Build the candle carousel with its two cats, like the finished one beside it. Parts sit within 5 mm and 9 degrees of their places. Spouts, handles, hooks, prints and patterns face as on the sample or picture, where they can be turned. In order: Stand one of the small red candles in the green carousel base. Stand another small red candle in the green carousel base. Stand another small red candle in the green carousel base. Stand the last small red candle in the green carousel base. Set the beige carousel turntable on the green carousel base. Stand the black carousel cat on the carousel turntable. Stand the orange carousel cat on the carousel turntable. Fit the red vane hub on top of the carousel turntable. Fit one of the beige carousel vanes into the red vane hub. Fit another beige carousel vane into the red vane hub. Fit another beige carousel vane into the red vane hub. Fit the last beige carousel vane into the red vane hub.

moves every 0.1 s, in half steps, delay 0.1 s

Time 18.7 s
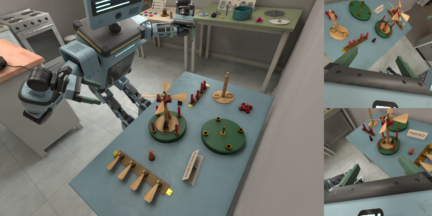C544 R420611394577559523528501404110e329636397 L518602489486568428403478498110e526619583

hold
R500496500 L500494500
R500484500e505490498 L500482500e499486497
R498468499e507478499 L497468501e496472498
R498456499498500499500e505464498 L499456502498500499500e496460500
R499448502e505456494 L500448500e498454495
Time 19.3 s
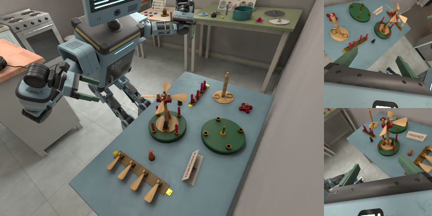C544 R420606394577559523528501404110e330633397 L517597489486568428403478498110e526615582

R499450502e505458496 L500450500e499456493
R500454500e503458499 L500454500e497456496
R500456500e500458500 L500456500e496456500
R500460500e500460500 L499460502e495458502
R500462500e502462501 L497462501e495460502
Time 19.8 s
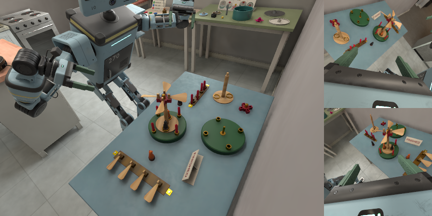C544 R420594394578559523528500404110e331621396 L517584489486567427402478498110e525603582

R500460500e501464503 L500462500e495458502
R500460500e499460502 L501460498e492456503
R501466498e500464504 L501466498e491460504
R503480499e500474509 L503480499e489468508
R503496499502500501500 L503498499502500501500
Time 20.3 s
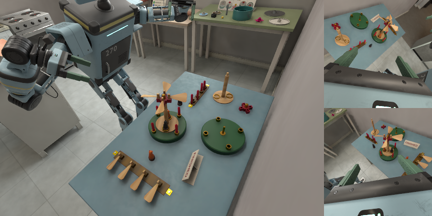C544 R420583394578559523528500404110e331610396 L517573489486567427402478498110e523592582

L503506499
R500502500
hold
hold
hold
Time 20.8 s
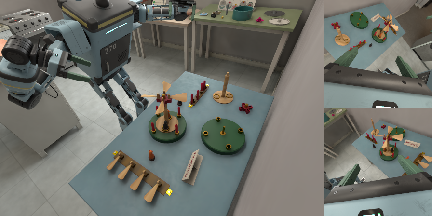C544 R420583394577559523528501404110e331609397 L518574489486568428403477498110e522590583

B505497500
B515491499
B526485497
B535480496
B543475496
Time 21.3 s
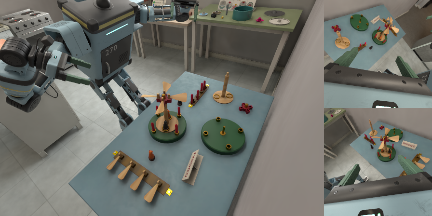C544 R423582386577559522527501404110e333609391 L521573480486568428403478498110e525590577

B549472496
B553470495
B555468495
B555468495
B553469495
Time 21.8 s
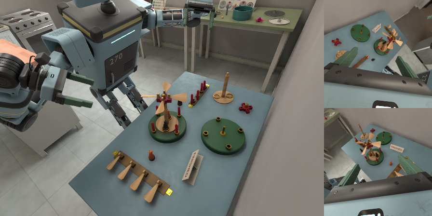C544 R435583355578559521526501403110e345609364 L535573448484568428403477500110e540590546

B549472496
B543475496
B535480497
B526485498
B516491499
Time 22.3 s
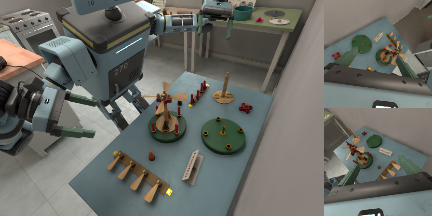C544 R445583329578559520524502403110e355609338 L546574420483568429403477501110e553590517

B507496499
hold
hold
hold
hold
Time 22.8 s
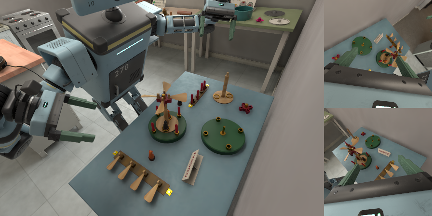C544 R445583327578559520524501403110e356609334 L546573418483568428403478502110e555590512

hold
hold
hold
L495514509503502499460
L492532520506504497460
L488554532510504494460
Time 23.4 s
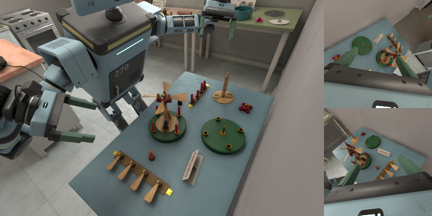C544 R445583327578559520524501403110e356609334 L546574418483568429403478502109e555590513

L484570539514506491460
L481584540514508490460
L482592538514508490472
L486596536514508491500
L488598532514508491500
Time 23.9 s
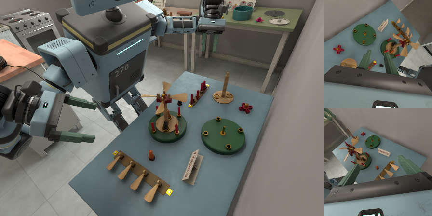C544 R445583327578559520524501403110e356609334 L542594428485577439401486506032e551597525

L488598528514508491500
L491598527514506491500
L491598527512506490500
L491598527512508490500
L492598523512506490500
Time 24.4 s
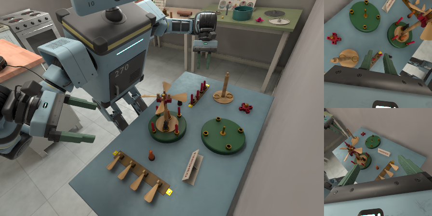C544 R445583327578559520524501403110e356609334 L539619436488585448401492511032e545603536

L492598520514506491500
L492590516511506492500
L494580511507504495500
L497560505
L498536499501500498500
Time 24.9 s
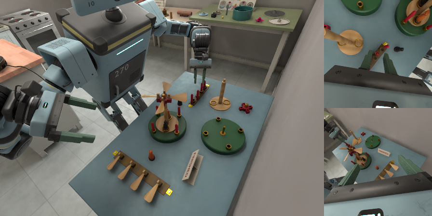C544 R445583327578559520524501403110e356609334 L537647442492591459401499517032e540609540

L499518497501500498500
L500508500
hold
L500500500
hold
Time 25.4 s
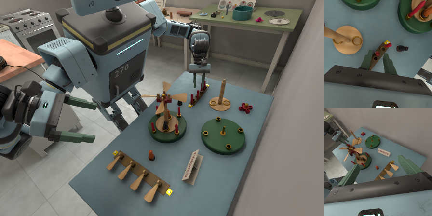C544 R445583327578559520524501403110e356609334 L536653442493591460401500517032e540611540

hold
L500516500e500498500
L498532499
L497540496
L497542494
L497536496
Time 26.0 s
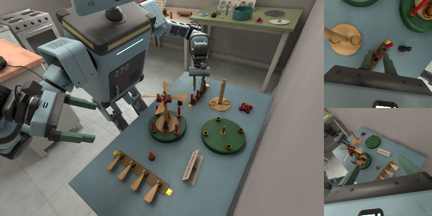C544 R445583327578559520524501403110e356609334 L536658441493591460401500517032e539613540

L499524497
L501512498
hold
hold
hold
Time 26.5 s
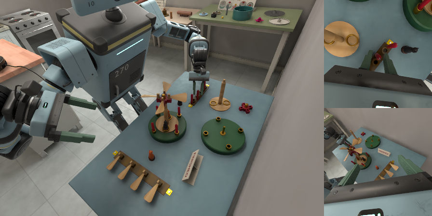C544 R445583327578559520524501403110e356609334 L536664441493591460401500517032e538615540

L500500500502500501468
hold
hold
hold
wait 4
L500484500
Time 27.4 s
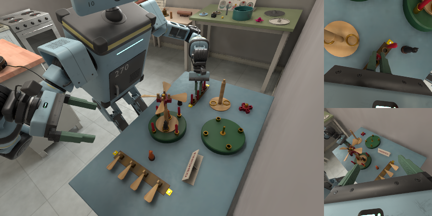C544 R445583327578559520524501403110e356609334 L536664441492591460401499517011e538615539

L500466500
L504452493
L509446482500496500500
L524444458500488500500
L539446434498482499500
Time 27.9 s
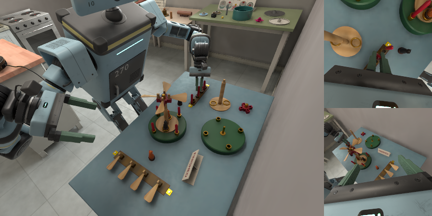C544 R445583327578559520524501403110e356609334 L537655439493591460401499516011e540613537

L547452419500478500500
L550458413500476500500
L553466411498474499500
L553474411498474499500
L554482409500476500500
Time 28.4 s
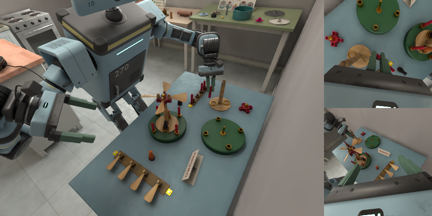C544 R445583327578559520524501403110e356609334 L548643420500591459400499498011e547616513

L555488407501476498500
L555496407499474497500
L555504407498474499500
L555514407498476499500
L554522409499476497500
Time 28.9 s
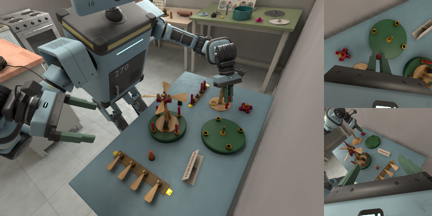C544 R445583327578559520524501403110e356609334 L564640392511592461404499472011e548613486

L549534419499478497500
L541542434498482499500
L528542460498488499500
L513536484499494497500
L505524496
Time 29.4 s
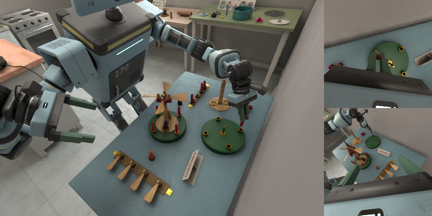C544 R445583327578559520524501403110e356609334 L575648373517591463410499456011e542609465

hold
L502502501
hold
hold
hold
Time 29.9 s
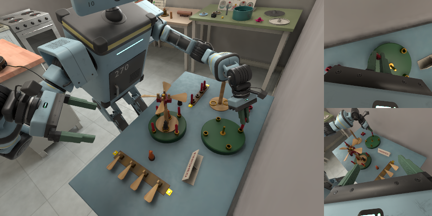C544 R445583327578559520524501403110e356609334 L576652372519591464411500454011e541610464

L501506503
L500512504498502499500
L500514504
L501514503
L500518500
L498520499
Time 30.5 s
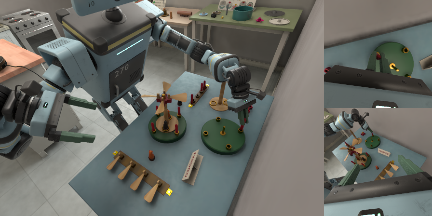C544 R445583327578559520524501403110e356609334 L577654373519591463411500455011e541612466

L500522500
L500526500
L500528500
L502528501
hold
